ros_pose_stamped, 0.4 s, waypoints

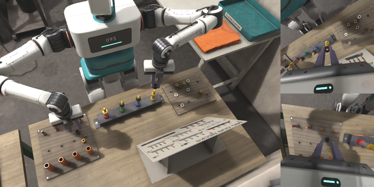R 389 -283 66, 0 0 -100, 0 100 0, 35. L 359 147 171, 0 0 -100, 32 95 0, 19. Base. Camera 831 -149 991, -47 22 -85, 37 93 3
right_pose: {position: {x: 0.3893, y: -0.2831, z: 0.0660}, orientation: {x: 0.000, y: -1.000, z: -0.002, w: 0.001}}
right_gripper: {position: 0.0350}
left_pose: {position: {x: 0.3591, y: 0.1474, z: 0.1705}, orientation: {x: -0.164, y: -0.986, z: 0.002, w: 0.000}}
left_gripper: {position: 0.0188}
base: {forward: 0.0000, left: 0.0000, turn_left: 0.000}

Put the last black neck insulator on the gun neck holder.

right_pose: {position: {x: 0.3893, y: -0.2831, z: 0.0540}, orientation: {x: -0.001, y: -1.000, z: -0.001, w: 0.000}}
left_pose: {position: {x: 0.3591, y: 0.1474, z: 0.1665}, orientation: {x: -0.164, y: -0.986, z: 0.003, w: 0.000}}
left_gripper: {position: 0.0000}
